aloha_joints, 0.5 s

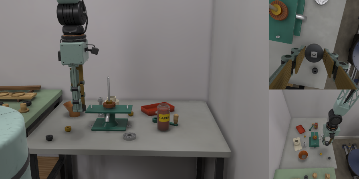R joints 53 45 120 -2 15 -99, 426 -526 147, 0 -1 -100, -74 67 0, 52. Torso joints 150. Base. Camera -550 45 512, 72 -64 -27, -66 -75 -1
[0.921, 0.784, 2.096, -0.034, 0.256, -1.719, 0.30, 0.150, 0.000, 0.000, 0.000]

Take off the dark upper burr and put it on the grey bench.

[0.898, 0.939, 2.129, -0.053, 0.074, -1.677, 0.24, 0.150, 0.000, 0.000, 0.000]
